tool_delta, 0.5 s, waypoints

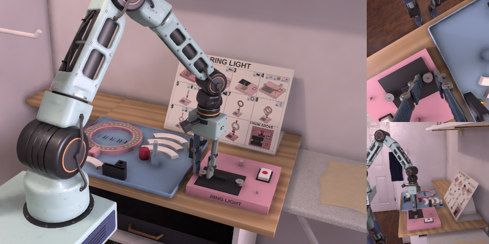R 96 695 1070, 0 100 0, -83 0 56, 34. Base. Camera 754, 2 45 89, 100 -5 0

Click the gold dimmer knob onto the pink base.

R455541451500500449500 B500500500
